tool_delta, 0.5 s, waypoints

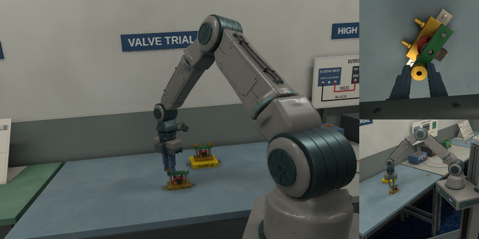R -64 408 888, 0 100 -1, 70 -1 -71, 24. Base. Camera 489, -1 24 97, 100 6 0

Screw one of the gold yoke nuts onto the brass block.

R499500499500500634491 B500500500
